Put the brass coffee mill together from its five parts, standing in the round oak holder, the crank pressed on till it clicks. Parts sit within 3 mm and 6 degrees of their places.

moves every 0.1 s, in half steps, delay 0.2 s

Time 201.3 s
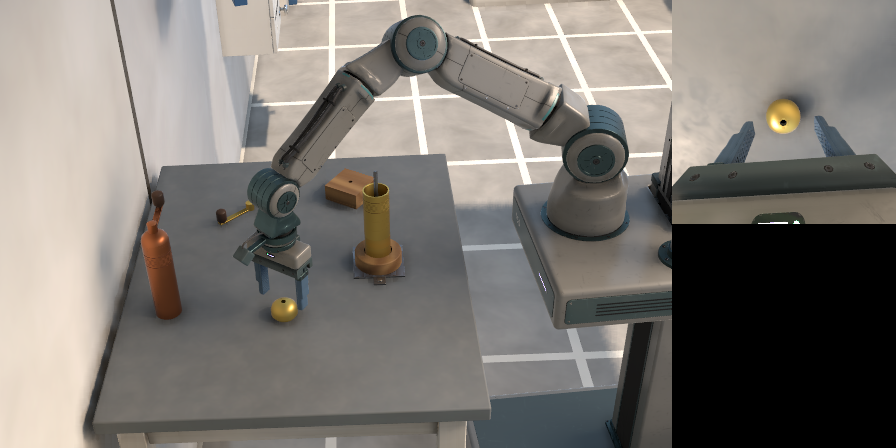C536 R458790590500600500416500555076e519685634

R500508500
hold
R500500500500500500460
R501500502500500500460
R501500502500500500460
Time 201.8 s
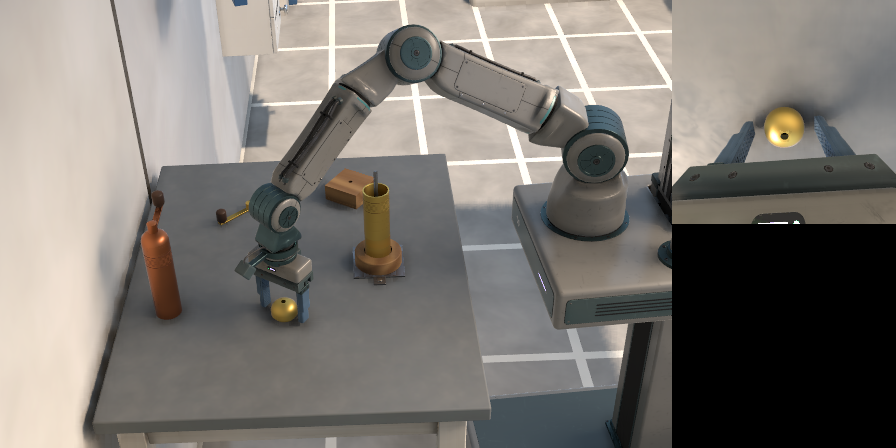C536 R458794590500600500417500555073e518687633

R500500500500500500490
R500500500500500500490
R500500500500500500490
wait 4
R503474503
R509446507
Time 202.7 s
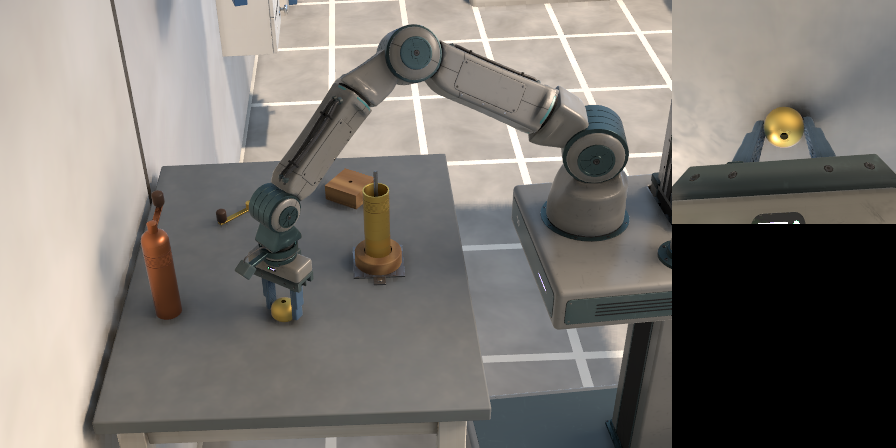C536 R458794591500600500416500555048e518687633

R525422520
R541416533
R551416542e559428539
R555418547e564430541
R558420548e571432536
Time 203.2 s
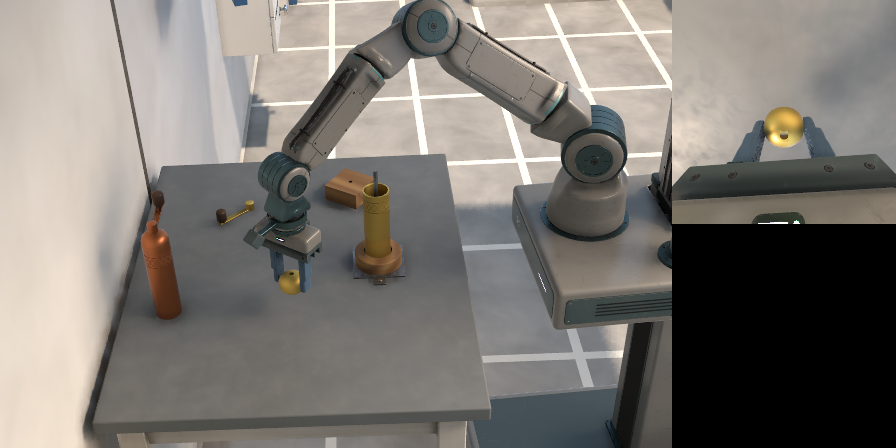C536 R465776596499600500416499555048e528672639

R558420548e575434530
R558420548
R558420548
R558420548
R558420548
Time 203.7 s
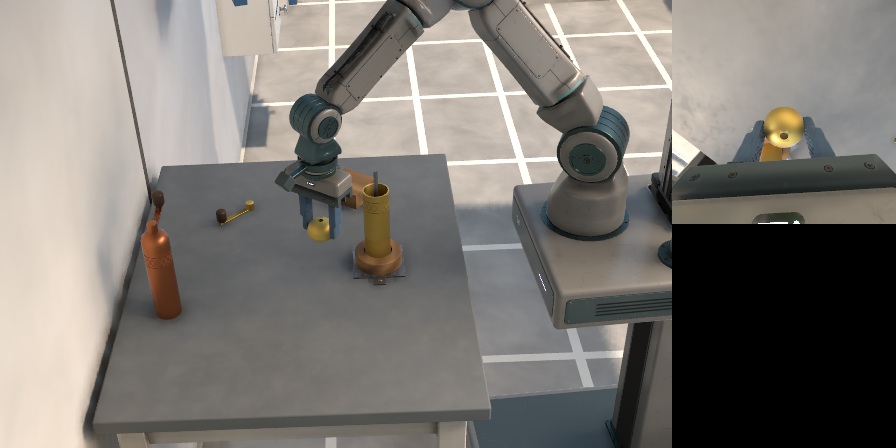C536 R480756608499600500416499555048e548655646

R560424547
R560432547
R551450540
R539470532
R520488518
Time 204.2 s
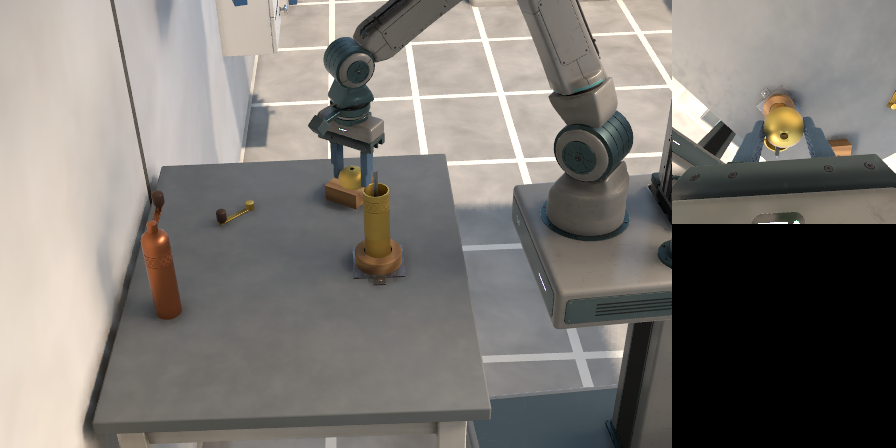C536 R494738620499600500417499555048e571643644

hold
hold
hold
R515502516
R528506527
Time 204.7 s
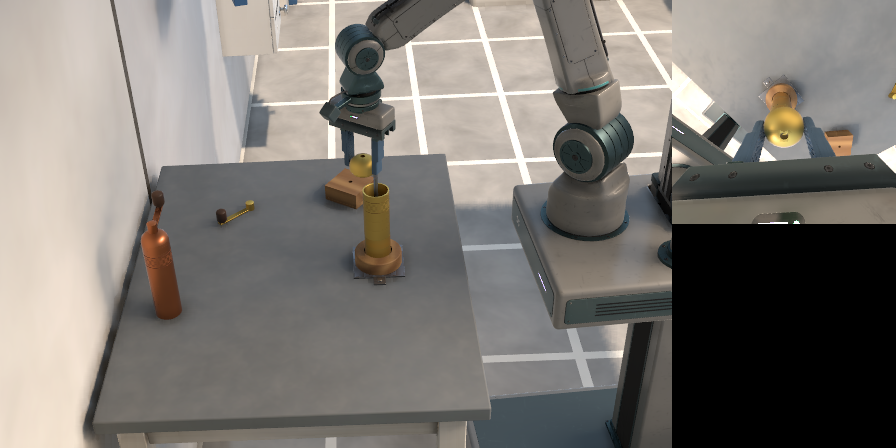C536 R497737622500600500417500555048e575642643

R531516529
R523526519
R510536509
R501540504
R501540502e476510525
